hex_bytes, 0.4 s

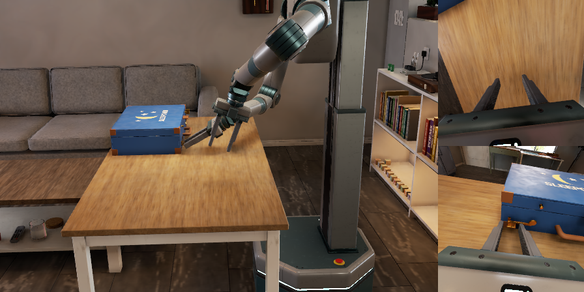R -156 662 2030, -87 50 -1, -1 0 100, 42. L -10 565 1700, -34 94 -1, 94 34 1, 60. Base. Camera 701, -1 32 95, 100 2 0

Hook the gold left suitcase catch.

80A801811800800800AC980080080080080080087D800800800
